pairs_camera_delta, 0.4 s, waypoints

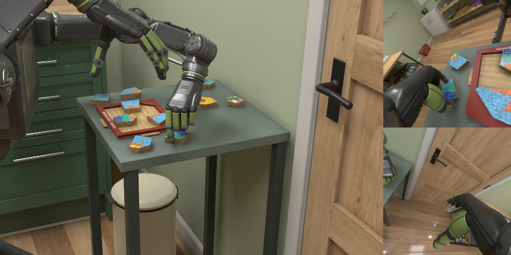R -114 -103 1034, -2 91 41, 99 -3 11, 96, tips 15 -12 123, 21 106 124, 4 106 125, -13 107 122, -28 104 102. L -36 14 1454, -3 92 40, 39 -36 85, 29, tips 15 -16 124, 15 -75 125, 7 -43 71, -10 -40 63, -21 -39 57. Base. Camera 635, 2 -91 -41

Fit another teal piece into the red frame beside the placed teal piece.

R: position x=+0 y=+0 z=+0 rotation rx=-0.1 ry=+0.0 rz=+0.0 | L: position x=+0 y=-15 z=-7 grip=-15 thumb thumb_x=+0 thumb_y=-6 thumb_z=-1 index index_x=+0 index_y=+6 index_z=-1 middle middle_x=+0 middle_y=-1 middle_z=-4 ring ring_x=+0 ring_y=-1 ring_z=-3 little little_x=+0 little_y=-1 little_z=-2 | base forward=+0 left=+0 turn_left=+0.0
